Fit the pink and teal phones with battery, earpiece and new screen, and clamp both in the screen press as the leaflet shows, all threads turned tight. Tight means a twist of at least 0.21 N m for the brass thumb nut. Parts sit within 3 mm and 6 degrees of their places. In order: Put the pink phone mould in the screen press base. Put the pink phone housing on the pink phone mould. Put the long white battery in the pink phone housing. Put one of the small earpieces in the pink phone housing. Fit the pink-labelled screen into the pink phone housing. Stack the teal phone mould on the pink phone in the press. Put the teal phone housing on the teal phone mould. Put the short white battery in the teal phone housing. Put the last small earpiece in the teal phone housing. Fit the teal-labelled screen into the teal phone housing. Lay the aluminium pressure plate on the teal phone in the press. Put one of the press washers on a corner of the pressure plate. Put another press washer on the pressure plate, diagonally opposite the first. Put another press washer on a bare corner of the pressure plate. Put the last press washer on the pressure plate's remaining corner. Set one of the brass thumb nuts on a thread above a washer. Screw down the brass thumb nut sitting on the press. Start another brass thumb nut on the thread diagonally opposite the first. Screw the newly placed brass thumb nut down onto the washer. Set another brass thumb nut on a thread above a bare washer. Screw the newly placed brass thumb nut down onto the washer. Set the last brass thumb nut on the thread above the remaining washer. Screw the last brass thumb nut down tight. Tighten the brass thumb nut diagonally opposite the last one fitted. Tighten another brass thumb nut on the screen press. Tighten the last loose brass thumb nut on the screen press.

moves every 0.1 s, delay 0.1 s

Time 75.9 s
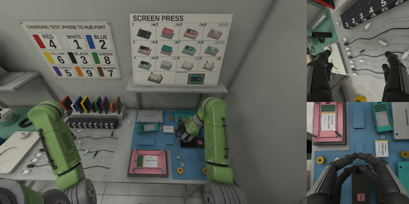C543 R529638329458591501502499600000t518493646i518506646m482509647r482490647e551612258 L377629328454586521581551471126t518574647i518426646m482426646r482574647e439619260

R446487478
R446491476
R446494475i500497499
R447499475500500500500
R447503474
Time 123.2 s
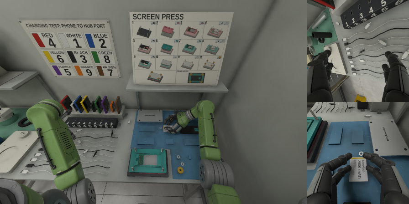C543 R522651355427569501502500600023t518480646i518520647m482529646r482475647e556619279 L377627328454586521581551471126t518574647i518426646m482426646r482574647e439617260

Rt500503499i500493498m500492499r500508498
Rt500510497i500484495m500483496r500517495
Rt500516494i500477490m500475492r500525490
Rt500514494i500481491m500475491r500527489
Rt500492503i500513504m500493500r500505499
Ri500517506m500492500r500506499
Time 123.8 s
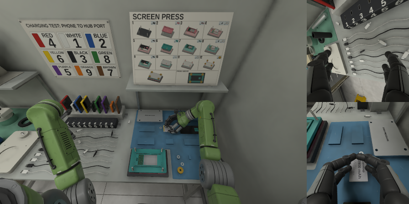C543 R522651355427569501502500600000t518491642i518503640m482526646r482476647e556619279 L377628328454586521581551471126t518574647i518426646m482426646r482574647e439617260

Rm500490501r500507500
Rm500489499r500509499
Rm500489499
R499501498m500488497r500511497
R499498498r500512497
R498494497m500487496r500513496
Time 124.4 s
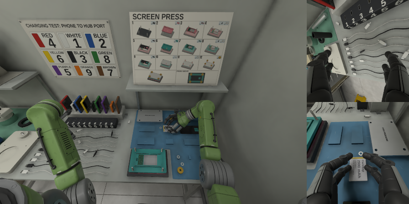C543 R522650355428569502502500600022t518481646i518519646m482525648r482475648e556619279 L377627328454586521581551471126t518574647i518426646m482426646r482574647e439617260

R494486491m500486496r500514496
R490478483500500499500m500485495r500515495
R482474472500500497500m500484495r500516495
R475473463500499497500m500483494r500517494
R471476457500499498500m500482494r500518494
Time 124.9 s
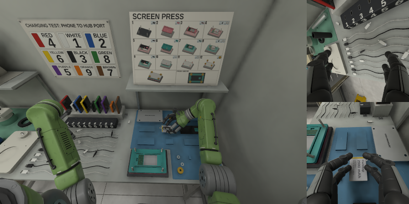C543 R516641347429571502502499600023t518481646i518519646m482524648r482475648e552617269 L377627328454586521581551471126t518574647i518426646m482426646r482574647e439617260

R470479455m500481493r500519493
R470484453m500480493r500520493
R472489452499499501500m500479492r500521492
R474497449499499503500r500522492
R477503449m500478491r500523491
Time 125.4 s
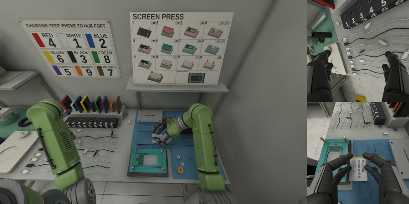C543 R501633323430572502502499600023t518481646i518519646m482525648r482475648e549618248 L377628328454586521581551471126t518574647i518426646m482426646r482574647e439617260

R482510453499499503500m500477490r500524490
R488514462499499503500m500476490r500525490
R493514476499499503500m500475490r500525490
R497510489m500474489r500526489
R500506496m500473489r500527489
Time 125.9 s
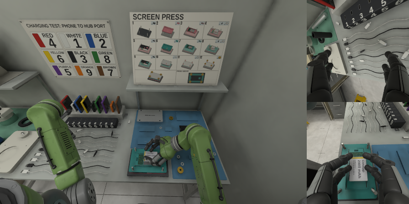C543 R494638305427568502502500600023t518481646i518519646m482525648r482475648e550623232 L377628328454586521581551471126t518574647i518426646m482426646r482574647e439617261

R500503498m500472488r500528488
Rm500471488r500529488
Rm500470487r500530487
Rm500469486
Rm500468486r500531486
Rm500467485r500532485
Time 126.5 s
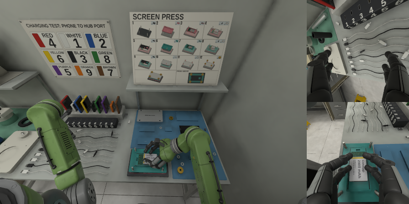C543 R494640304427568501502500600023t518481646i518519646m482525648r482475648e550623232 L377628328454586521581551471126t518574647i518426646m482426646r482574647e439617261

Rm500466485r500533485
R501500499m500466484r500534484
R501500499499500497500m500465483
R500500499498501494500m500464483r500535483e500499506
R500501500497501493500m500463482r500536482
R500502500497500494500m500462481e499501509
R500502499498500495500r500537481
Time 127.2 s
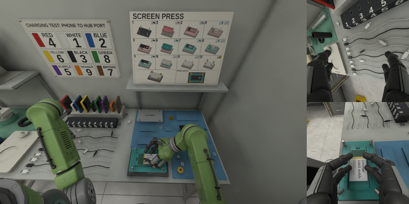C543 R494640304433574499502504600023t518481646i518519646m482525648r482475648e550622235 L377627328454586521581551471126t518574647i518426646m482426646r482574647e439617261

R500502499m500461481
Rm500460480r500538481
Rr500539481
R501500499500500500500m500459480r500539480
Rr500540480
hold
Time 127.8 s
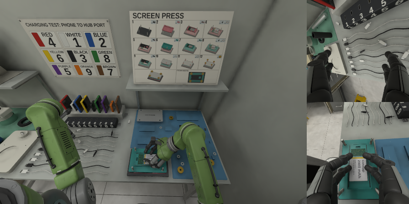C543 R494641304435576498503505600023t518481646i518519646m482525648r482475648e550622235 L377627328454586521581551471126t518574647i518426646m482426646r482574647e439617261

hold
R500501499
R500502499499500500500
R499502500
R498501501500500501500
R499501500503500502500
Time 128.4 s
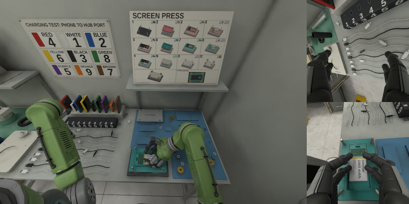C543 R493642305435576497503506600023t518481646i518519646m482525648r482475648e550622236 L377627328454586521581551471126t518574647i518426646m482426646r482574647e439617261

R501501498506500503500
R502501497505500503500
R502501498503500502500
hold
R501500499501500501500
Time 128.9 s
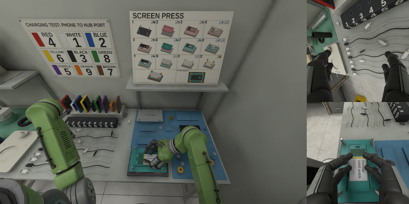C543 R494642304432573502502499600023t518481646i518519646m482525648r482475648e550624233 L377627328454586521581551471126t518574647i518426646m482426646r482574647e439617261

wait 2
R500500499
hold
Rm500506500r500494500
Rm500507500r500493500
hold
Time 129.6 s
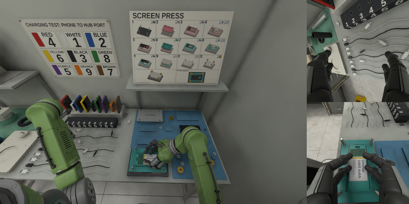C543 R494642304432573503502499600023t518481646i518519646m482527648r482475647e550624232 L377627328454586521581551471126t518574647i518426646m482426646r482574647e439617261

Rr500492500
Rr500492501
Rm500503501r500495501
Rr500498501
Rm500501501r500501501
Rm500501501r500504501
Rm500500501r500504501
hold
Rm500499499r500500499
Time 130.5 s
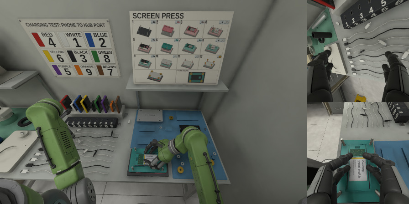C543 R494642304432573503502499600023t518481646i518519646m482529649r482472648e550624232 L377627328454586521581551471126t518574647i518426646m482426646r482574647e439617261

hold
R501498500t500504500i500496500m500490498r500510498
R503493502m500492499r500508499
R509486510500500499500m500493499r500507499
R517481520500500498500m500494499r500506499
R525480530500500498500t500502499i500497499
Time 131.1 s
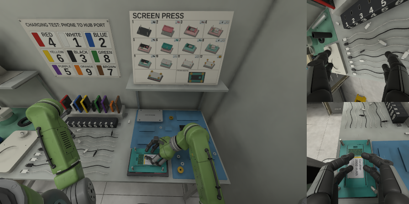C543 R497637309433574502502499600015t518485646i518516646m482520647r482481647e549621237 L377627328454586521581551471126t518574647i518426646m482426646r482574647e439617261

R533483536500500498500t500508497i500490496m500489496r500511496
R539487538500500498500t500499500i500500501m500499500r500501500
R543492536500500498500t500503499i500495498m500494498r500506498
R546498533500500498500t500495502i500505502m500503502r500497502
R548503530501500497500
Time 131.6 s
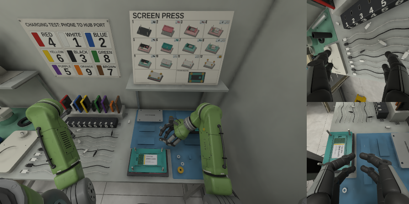C543 R518632328435576501501500600007t518488645i518511645m482513645r482488645e551613256 L377627328454586521581551471126t518574647i518426646m482426646r482574647e439617261

R550508525501500497500
R551513521500500497500
R552515519500500496500
R552516517500500495500
R553516516500500494500
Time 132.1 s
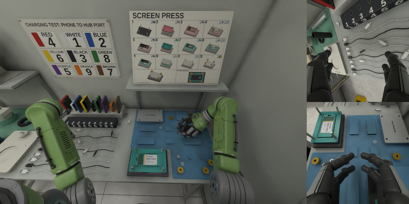C543 R544638339438579500501500600014t518484647i518515646m482516646r482485646e559607268 L377627328454586521581551471126t518574647i518426646m482426646r482574647e439617261

R553515516501500492500
R552511518501500490500e519491523
R552507520500500489500e519486525
R548505520500500488500e517487524
R541505518501500488500e514491521
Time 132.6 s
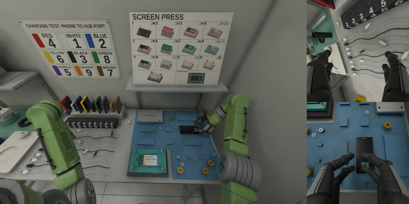C543 R572645349451587499500501600014t518484647i518515646m482516647r482485646e570602281 L377628328454586521581551471126t518574647i518426646m482426646r482574647e439618260

R528505514501500491500e509495515
R514506508
R505506503501501497500
R501503500
R500501499
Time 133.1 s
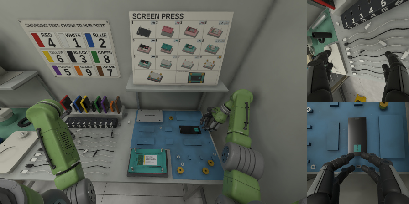C543 R580647354459591500500500600014t518484647i518515646m482516647r482485646e572601285 L377627328454586521581551471126t518574647i518426646m482426646r482574647e438617260

hold
hold
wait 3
R499499499
hold
hold
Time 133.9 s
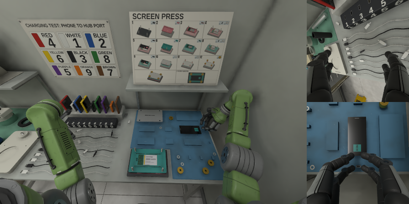C543 R580647354459591500500500600014t518484647i518515646m482516647r482485646e572602285 L377627328454586521581551471126t518574647i518426646m482426646r482574647e439617260

hold
R500502500
R500505500
R500507500500501500500e499503500
R500509499e499502499
R500508499
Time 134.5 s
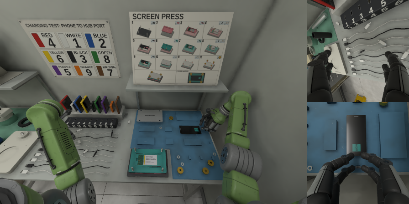C543 R580651354459591500501500600014t518484647i518515646m482516647r482485646e572603285 L377628328454586521581551471126t518574647i518426646m482426646r482574647e439618260

R500505499
hold
R499500499
hold
hold
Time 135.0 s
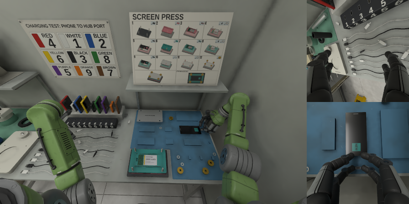C543 R580653354459591500501500600014t518484647i518515646m482516647r482485646e572604285 L377628328454586521581551471126t518574647i518426646m482426646r482574647e439618260

Rt500503500i500498500m500497500r500502500
Rt500505500i500496500m500495500r500505500
Rt500505500
Rt500505500i500496500m500495500r500505500
Rt500505500i500496500m500500499r500499500
R500500499t500505500i500496500m500500499
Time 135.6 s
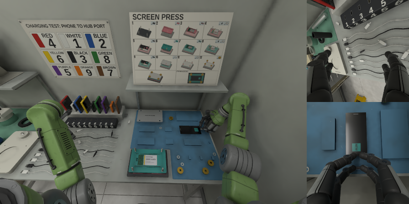C543 R580652354459591500501500600003t518491647i518510646m482513647r482487647e572604285 L377628328454586521581551471126t518574647i518426646m482426646r482574647e439618260

Rt500505500i500496500r500499499
Rt500503500i500495500
Rt500502499i500497499m500497499r500504499
Rt500503498i500495497m500495498r500507498
Ri500496497
Rt500504498i500495497m500495498r500506498
Ri500495498m500495499
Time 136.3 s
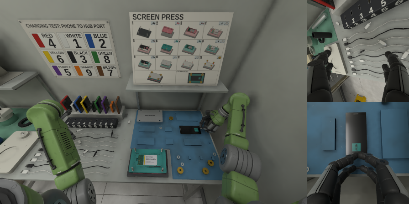C543 R580652354459591500501500600000t518495646i518508646m482511645r482489646e572604285 L377628328454586521581551471126t518574647i518426646m482426646r482574647e439618260

R500499499
R500497499r500504499
R498494498
R490490492500500501500
R479488484500500502500
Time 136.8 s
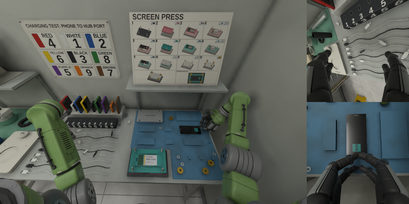C543 R578650353459591500501500600000t518495646i518508646m482510646r482491646e571603283 L377628328453586521581551471126t518574647i518426646m482426646r482574647e438618260

R465489476500500504500
R455491471500500505500e478504470
R448492471500500505500t500503499i500496499e477511470
R446491474499499505500
R444490477499499504500
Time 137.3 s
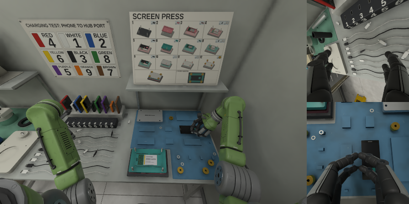C543 R555644340453588501502499600000t518495646i518508646m482510646r482491646e560605268 L377627328454586521581551471126t518574647i518426646m482426646r482574647e439617261

R443489480499499503500
R442490481
R441490482499500502500i500496498
R441490483
R441490483
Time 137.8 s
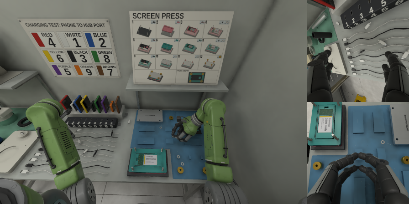C543 R525639331452587501502500600000t518495647i518508646m482510646r482491646e551612258 L377627328454586521581551471126t518574647i518426646m482426646r482574647e439617261

R441490481499499500500
R442491479
R443493477500499499500t500502498
R445495474500500498500
R447498469500500498500
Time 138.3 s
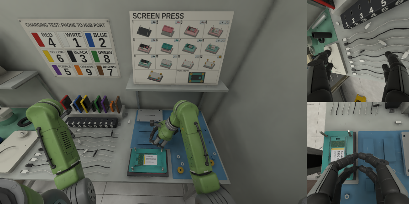C543 R495635319454589500501500600000t518495646i518507646m482510646r482491646e544613253 L377627328454586521581551471126t518574647i518426646m482426646r482574647e439617261

R450501466500500498500
R458505467500500498500
R467508470500500498500t500503499
R480510480
R492509490
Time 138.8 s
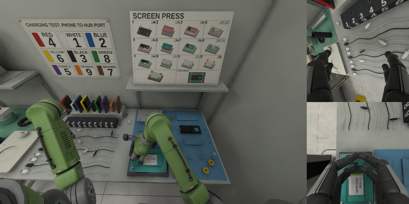C543 R475638305459591500501500600000t518494646i518507646m482510646r482491646e542616249 L377627328454586521581551471126t518574647i518426646m482426646r482574647e439617261

R498505497
R500502498
hold
Re493518509
Re493518510
Re493518510
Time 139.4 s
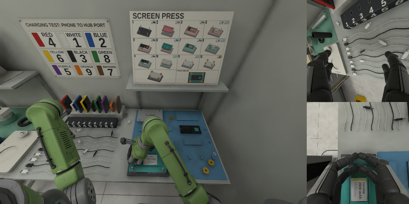C543 R474640304458591500501500600000t518495646i518507646m482510646r482491646e542617248 L377627328454586521581551471126t518574647i518426646m482426646r482574647e439617261

Re493518510
Re493518510
Re493518510
Rt500502499e493518510
R501500499
Re493518509
Re493518510
Re493518510
Re493518510
Re493518510
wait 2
R502500500499500500500
R502501500498500500500
R502503500497500500500e497502504
R502504500497500500500e497505505 Le500500501
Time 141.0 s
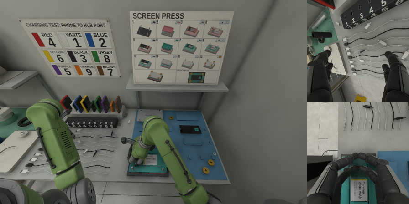C543 R475640304458591498501503600000t518494646i518507646m482510646r482491646e541617249 L377627328454586521581551471126t518574647i518426646m482426646r482574647e439617261

R501504500
R501503500499501500500
hold
R501501499
hold
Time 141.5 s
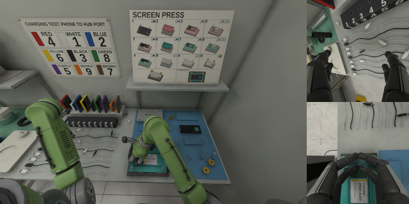C543 R475642304458591496502505600000t518494646i518507646m482510646r482491646e541617250 L377626328454586521581551471126t518574647i518426646m482426646r482574647e439616261

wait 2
R501500499501500499500
hold
R500501498t500503499
R500502499
hold
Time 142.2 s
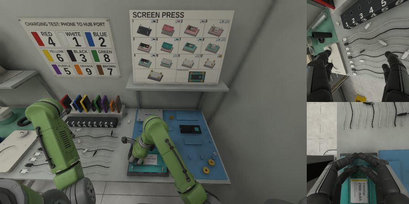C543 R475642304459591497502504600000t518494646i518507646m482510646r482491646e541618249 L377626328454586521581551471126t518574647i518426646m482426646r482574647e439616261

R501500500
R501500500
hold
R501500499502500500500
R501500498504500500500
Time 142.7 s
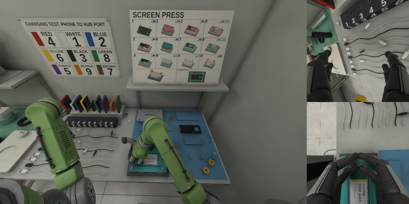C543 R475643305459591497502504600000t518495646i518507646m482510646r482491646e541618249 L377626328454586521581551471126t518574647i518426646m482426646r482574647e439616261

hold
R501500498502500500500t500502499
hold
Ri500497499
R500500499
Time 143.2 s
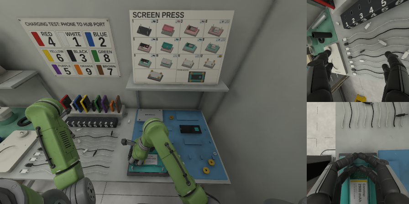C543 R475643304459591501502500600000t518494646i518507646m482510646r482491646e542619248 L377626328454586521581551471126t518574647i518426646m482426646r482574647e439616261

hold
Rt500503499m500503500r500497500
R501500499i500496499
Rr500497500
Rm500503500r500497500
Ri500496498r500497499
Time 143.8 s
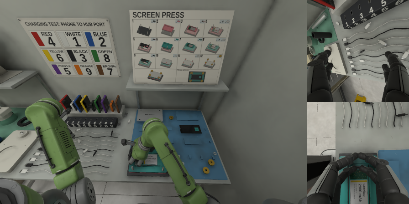C543 R475643304459591501502500600000t518495646i518507646m482511645r482489645e542619248 L377626328454586521581551471126t518574647i518426646m482426646r482574647e439616261

Rt500504499i500495498m500503499
Rm500503500r500496501
Rm500504500r500497501
Rm500503501
Rr500498501
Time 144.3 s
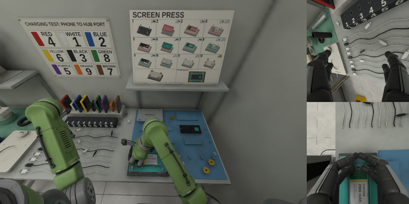C543 R475643304459591501502500600000t518495647i518507646m482515645r482485645e542619248 L377626328454586521581551471126t518574647i518426646m482426646r482574647e439616261

hold
Rm500500501
Rm500499501r500498501
R501499499t500503499i500496499r500499501
R503495500t500501500i500499500
R508489502500500502500t500499500i500501500m500501499r500500499
R521483507500500505500t500492500i500506500m500506500r500496500
R535480512500500507500t500486499i500511499m500512500r500489500
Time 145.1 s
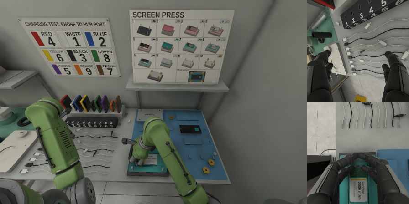C543 R477640305457590501502500600000t518494647i518509647m482516646r482484646e543618247 L377626328454586521581551471126t518574647i518426646m482426646r482574647e439616261

R547482518501500509500t500482500i500516500m500517501r500484501
R553486521500499510500t500481500i500519500m500519500r500481500
R556493523500499509500t500484500i500517500m500517500r500483500
R556497525500500509500m500510500r500490500
R555502527500500508500i500506500m500504500r500497500
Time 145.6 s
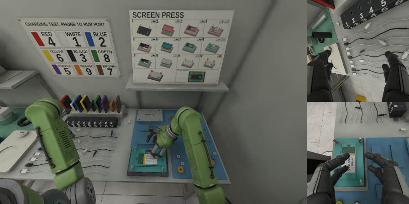C543 R502633316443582501501500600046t518468647i518530647m482539646r482462647e548615248 L377626328454586521581551471126t518574647i518426646m482426646r482574647e439616261

R554505528500500506500m500499500r500502500
R553508529501500505500m500497500r500504500
R552510531501500504500m500496500r500505500
R551511533500500503500m500495500
R550511534500501502500
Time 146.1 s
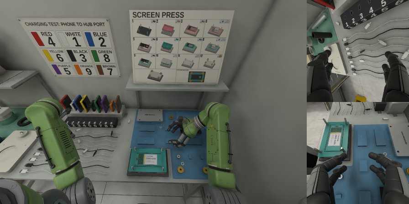C543 R530636332434575500501500600052t518466647i518534647m482538646r482464647e556611262 L377626328454586521581551471126t518574647i518426646m482426646r482574647e439616261

R548511536501501501500
R546511536
R541511533e522488535
R533511528e518487529
R520509518501501498500e511493518
